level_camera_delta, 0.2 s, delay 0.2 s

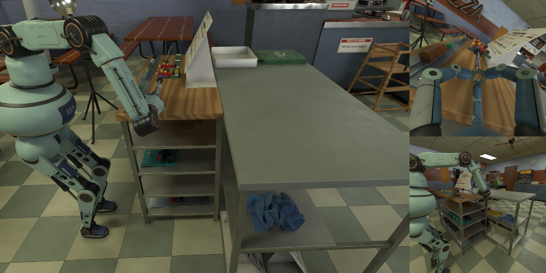R -224 426 961, -5 -2 100, 100 -1 5, 27, tips 0 -20 132, 20 11 131, -20 11 131. Base. Camera 1332, 0 56 83, 100 0 0

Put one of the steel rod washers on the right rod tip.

R497501523499499501485t500502498i498499499m504499498 B500500500
